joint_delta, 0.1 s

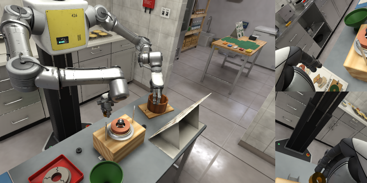R joints 69 33 -71 87 113 -89 -97, 548 -57 254, 0 0 -100, -95 31 0, 25, tips 15 30 134, 25 72 135, 6 71 135, -11 47 60. L joints 30 53 -38 116 49 -63 20, 618 239 264, 0 0 -100, -82 57 0, 104, tips 9 10 133, 26 -113 135, 7 -113 135, -11 -43 72. Torso joints 888. Base. Camera 1096 -488 865, -53 64 -56, 72 68 10

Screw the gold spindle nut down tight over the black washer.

R552398487356499416370485t500520494i499490497m500491497r500500500 L499500500500500501500500t500501500i500500500m500500500r500500500 B500500500
